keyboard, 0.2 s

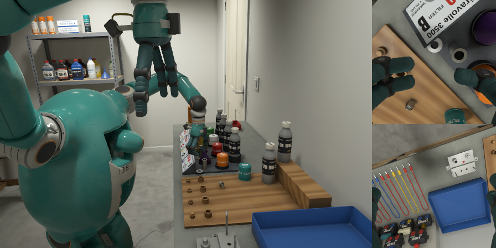R -54 79 431, 0 100 0, 22 0 98, 126, tips 0 -75 146, 12 74 147, -12 74 147. L 41 466 1062, -1 100 1, 64 0 76, 42, tips 0 31 130, 12 -29 131, -12 -29 131. Base. Camera 572, -1 29 96, 100 4 0

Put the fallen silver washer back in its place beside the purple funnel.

L> f6 q8
